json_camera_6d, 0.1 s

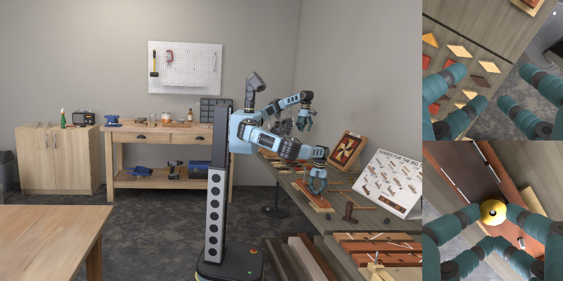R 579 277 1608, -5 98 21, 86 14 -48, 18, tips 19 -17 130, 19 17 131, -19 6 130, -19 -3 130. L 614 -77 1952, -4 98 21, -84 8 -54, 48, tips 19 32 131, 19 -32 131, -19 -13 131, -19 12 131. Base. Camera 660, 4 -98 -21
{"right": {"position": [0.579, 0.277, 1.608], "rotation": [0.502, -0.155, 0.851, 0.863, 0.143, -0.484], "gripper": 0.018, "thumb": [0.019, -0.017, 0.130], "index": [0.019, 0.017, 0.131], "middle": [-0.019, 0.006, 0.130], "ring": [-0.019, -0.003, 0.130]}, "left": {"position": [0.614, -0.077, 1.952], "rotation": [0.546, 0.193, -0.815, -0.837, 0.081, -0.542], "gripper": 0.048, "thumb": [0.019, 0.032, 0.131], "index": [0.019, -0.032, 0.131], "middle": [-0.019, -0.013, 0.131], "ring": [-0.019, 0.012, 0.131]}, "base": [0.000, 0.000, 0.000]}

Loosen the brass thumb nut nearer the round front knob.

{"right": {"position": [0.580, 0.276, 1.607], "rotation": [0.429, -0.170, 0.887, 0.902, 0.131, -0.411], "gripper": 0.003, "thumb": [0.019, 0.011, 0.116], "index": [0.019, -0.023, 0.104], "middle": [-0.019, -0.030, 0.101], "ring": [-0.019, 0.032, 0.100]}, "left": {"position": [0.614, -0.077, 1.952], "rotation": [0.546, 0.192, -0.815, -0.837, 0.080, -0.542], "gripper": 0.048, "thumb": [0.019, 0.032, 0.131], "index": [0.019, -0.032, 0.131], "middle": [-0.019, -0.013, 0.131], "ring": [-0.019, 0.013, 0.130]}, "base": [0.000, 0.000, 0.000]}
